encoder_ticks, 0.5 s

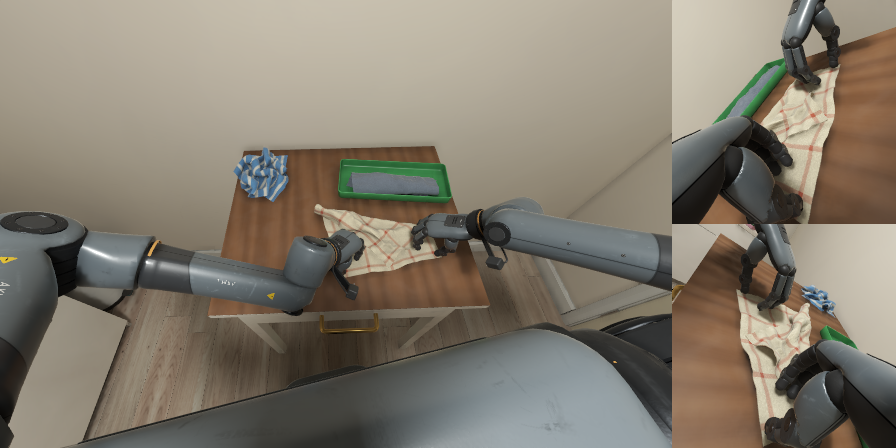R joints -20 86 -19 124 86 -24 -31, 392 -323 822, 3 3 -100, 65 76 4, 33, tips 17 22 123, 26 72 125, 6 72 124, -15 72 121. L joints 65 33 -106 113 9 -49 84, 397 -111 823, 3 -4 -100, -69 73 -5, 33, tips 17 -22 123, 26 -72 125, 6 -71 125, -15 -71 121. Torso joints 695. Base. Head -13 56. Camera 119 -16 1437, 54 -12 -83, -22 -98 0
1824,3030,1831,3464,3024,1773,1693,33,17,22,123,26,72,125,6,72,124,-15,72,121,2791,2425,843,3329,2152,1492,3007,33,17,-22,123,26,-72,125,6,-71,125,-15,-71,121,695,0,0,2048,1902,2690

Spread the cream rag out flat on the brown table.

1829,3020,1822,3458,3017,1771,1691,33,17,22,123,25,72,125,6,72,124,-15,72,121,2784,2422,842,3321,2147,1495,3007,34,17,-22,124,26,-72,125,6,-72,125,-15,-71,121,695,0,0,2048,1902,2690
